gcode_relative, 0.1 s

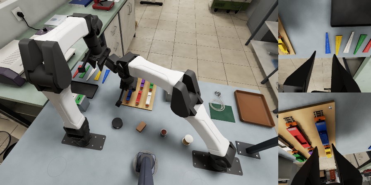R 341 135 56, 47 0 -88, 3 100 1, 33. L 391 314 147, 22 1 -97, 27 96 7, 40. Camera -87 12 636, 59 10 -80, 16 -99 0

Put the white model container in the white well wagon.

T1 G91 G1 X4.4 Y-8.6 Z12.5 A0.0 B0.1 C0.2 S51.0
